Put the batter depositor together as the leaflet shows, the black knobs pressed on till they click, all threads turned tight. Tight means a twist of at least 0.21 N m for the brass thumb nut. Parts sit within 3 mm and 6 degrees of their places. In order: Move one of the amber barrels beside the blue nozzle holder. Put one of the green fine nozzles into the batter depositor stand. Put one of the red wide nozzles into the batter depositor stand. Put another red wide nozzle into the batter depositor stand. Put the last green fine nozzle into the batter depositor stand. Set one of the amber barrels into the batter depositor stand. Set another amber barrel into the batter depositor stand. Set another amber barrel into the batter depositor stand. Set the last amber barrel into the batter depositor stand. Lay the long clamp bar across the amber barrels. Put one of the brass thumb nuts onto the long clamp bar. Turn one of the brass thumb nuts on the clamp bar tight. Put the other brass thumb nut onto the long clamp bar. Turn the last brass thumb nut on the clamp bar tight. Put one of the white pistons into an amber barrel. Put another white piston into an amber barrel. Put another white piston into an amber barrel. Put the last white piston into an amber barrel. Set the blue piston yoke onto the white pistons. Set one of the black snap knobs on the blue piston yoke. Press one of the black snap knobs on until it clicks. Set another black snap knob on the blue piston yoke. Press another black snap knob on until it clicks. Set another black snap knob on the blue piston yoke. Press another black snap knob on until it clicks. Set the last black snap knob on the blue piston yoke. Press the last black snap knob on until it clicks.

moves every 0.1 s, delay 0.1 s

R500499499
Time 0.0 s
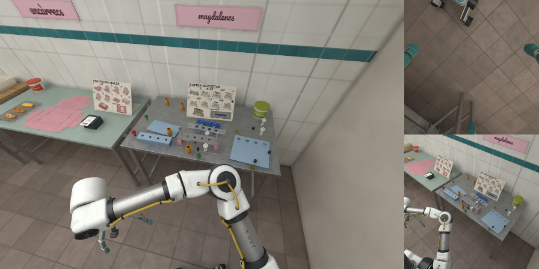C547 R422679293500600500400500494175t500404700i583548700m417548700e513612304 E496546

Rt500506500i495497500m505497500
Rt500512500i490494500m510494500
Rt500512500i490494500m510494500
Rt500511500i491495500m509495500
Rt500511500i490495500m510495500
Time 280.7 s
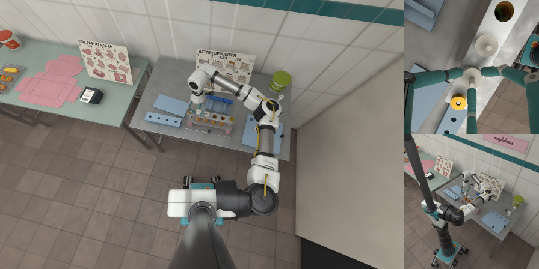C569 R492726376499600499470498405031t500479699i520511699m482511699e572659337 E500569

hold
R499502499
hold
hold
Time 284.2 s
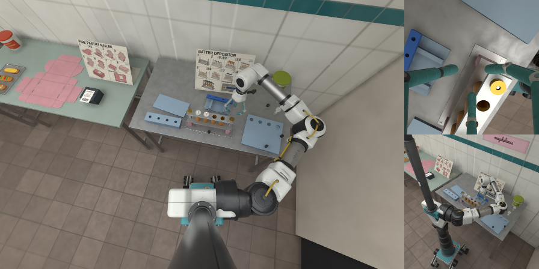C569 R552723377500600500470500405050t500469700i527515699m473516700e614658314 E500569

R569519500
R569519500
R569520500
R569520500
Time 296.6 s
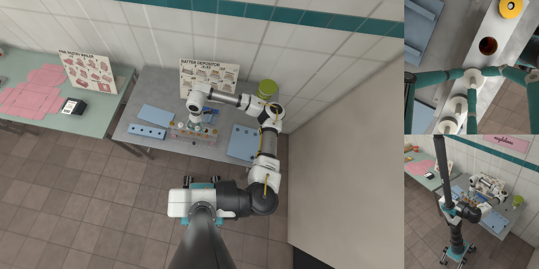C569 R490729349500600498470498405030t500480699i520512699m482511699e578663335 E500569

Rt500510497i485491495m513493496
Rt500503499i495497499m504498499
Rt500499500i501500500m499500500
Rt500499500i501501500m499501500
Rt500499500i501501500m499501500
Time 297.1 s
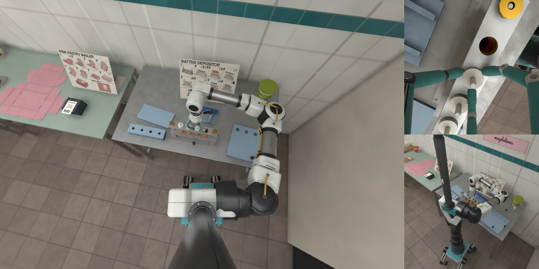C569 R490729349500600498470498405034t500478699i522513699m481512699e578663335 E500569

Rt500498500i502501500m498501500
Rt500494500i505502500m495503500
Rt500493500i505503500m494503500
Ri502501500
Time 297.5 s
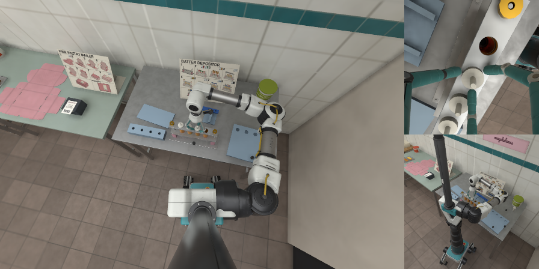C569 R490729349500600498470498405043t500473699i525515699m477514699e577663335 E500569

Rt500497500
Rm499500500
hold
R499498499
R499493499
R499485499
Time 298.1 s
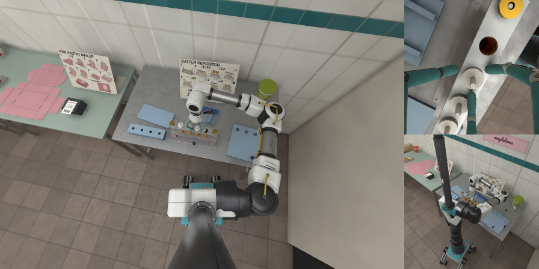C569 R490729349500600498470498405048t500469699i526515699m474515699e578663335 E500569

R502472500501500500500
R508462502
R524467510
R542481517
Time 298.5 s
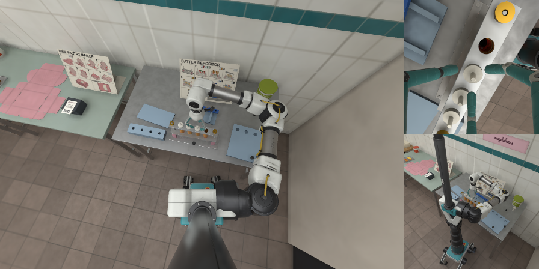C569 R492720350500600499470499405048t500469699i526515699m474515699e578659336 E500569

R555499523
R560509525
R557515524
R551515522501500499500
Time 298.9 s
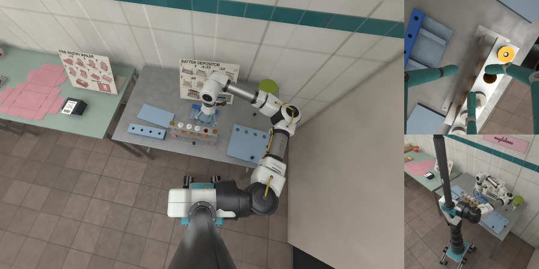C569 R509720357499600499470499405049t500469699i526515699m474515699e591658330 E500569

R539513516
R527509511
R514504506
R506501502
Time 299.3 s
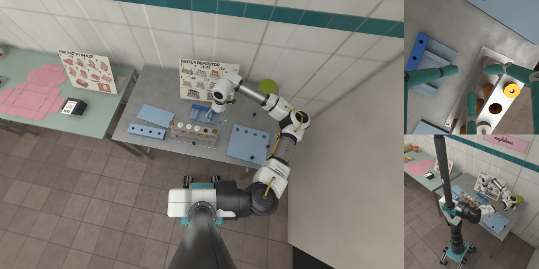C569 R521724363500600499470499405049t500469699i526515699m474515699e600660324 E500569

hold
hold
R499499499
hold
B500498502
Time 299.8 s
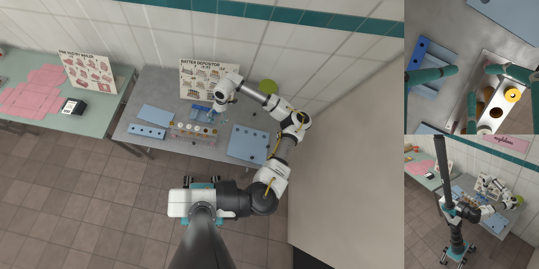C569 R523724363500600500470500405049t500469699i526515699m474515699e601660324 E500569

B499496505
B498495506
hold
hold
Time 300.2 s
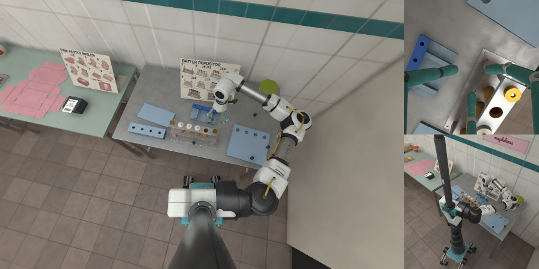C569 R523724363500600500470500405049t500469699i526515699m474515699e602660323 E500569

hold
hold
hold
hold
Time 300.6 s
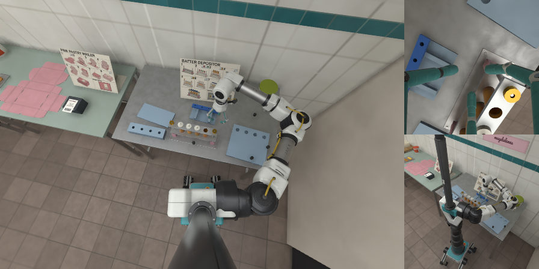C569 R523724363500600500470500405049t500469699i526515699m474515699e601660324 E500569

R505500501500498500500
R512502505500496500500
R526504511500492500500
R539507517500488500500
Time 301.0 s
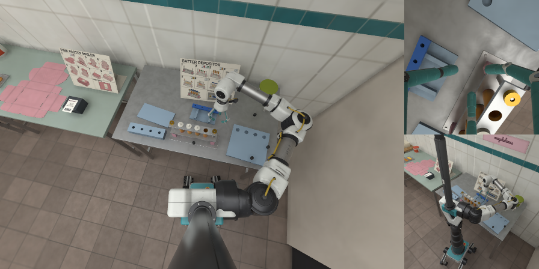C569 R525725364500600500473500404049t500469699i526515699m474515699e602660323 E500569

R552509522500484500500
R560511524500482500500
R564512526500480500500
R565512527501480500500
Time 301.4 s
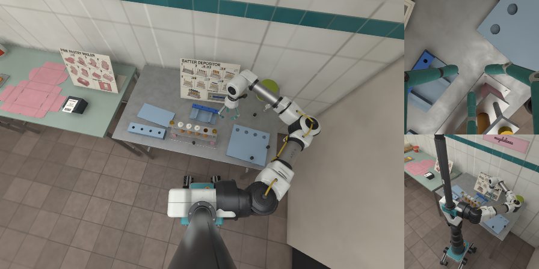C569 R542728372500600499490499401049t500469699i526515699m474515699e610660317 E500569

R564511528501480500500
R565511528501480499500
R565512527501480499500
R565512527501480499500
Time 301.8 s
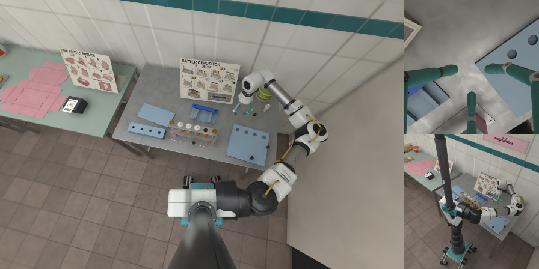C569 R563732381500600499512499401049t500469699i526515699m474515699e616661311 E500569

R565512527501480500500
R565511527501480500500
R565511528501479500500
R565511527501479499500
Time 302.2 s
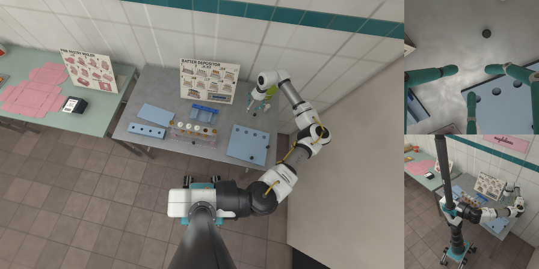C569 R584737390499600500534500406049t500469699i526515699m474515699e618662308 E500569

R564511527501479499500
R563511527501480499500
R560511526501481499500
R555510523501483499500
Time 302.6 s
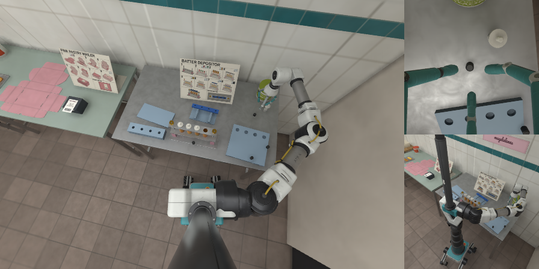C569 R605741400499600499555500416049t500469699i526515699m474515699e616662310 E500569

R543507517501486499500
R530504511501490499500
R516501505
hold
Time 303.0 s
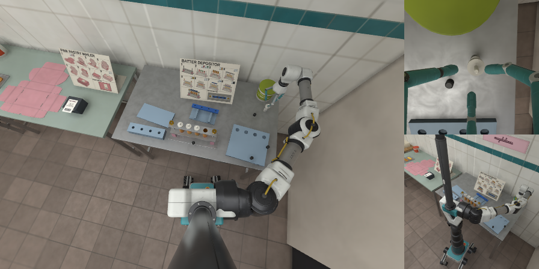C569 R619744405499600500567500426049t500469699i526515699m474515699e610663316 E500569

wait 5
R498498498
hold
hold
R498504497
